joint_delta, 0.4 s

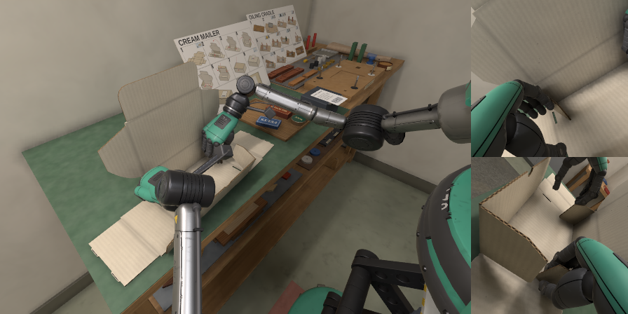R joints 50 19 -27 71 68 -83 -69, 580 -97 18, 14 6 -99, 4 100 6, 0, tips 17 41 123, 20 55 125, 4 52 126, -12 52 121, -26 50 109. L joints 35 35 -37 114 18 -71 47, 546 110 58, 20 -15 -97, -98 3 -20, 52, tips 15 -13 125, 21 -80 125, 4 -80 125, -12 -81 122, -28 -83 109. Torso joints 249. Base. Camera 213 290 477, 47 -60 -65, -79 -61 -1

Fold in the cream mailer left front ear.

R501489494460496514478500t499508498i500494498m500497499r500500500l498500501 L508549553544575465477501t500500500i500500500m500500500r500499500l500500500 T499 B500500500
